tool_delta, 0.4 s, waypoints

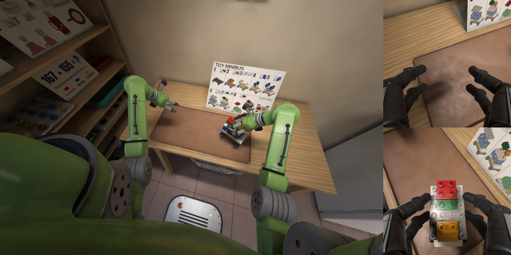R 230 562 400, -42 82 40, 69 0 72, 54, tips 19 -35 147, 18 35 147, -18 37 147, -18 -37 147. L -122 524 517, 35 82 45, 79 0 -62, 72, tips 18 44 147, 18 -44 147, -18 -44 146, -18 44 147. Base. Head 15 56. Camera 697, 0 83 56, 100 0 0

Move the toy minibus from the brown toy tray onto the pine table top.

R437544457483500525499t500500500i500500500m500485497r500515497 L500500500500500500501t500500500i500500500m500500500r500500500 B500500500
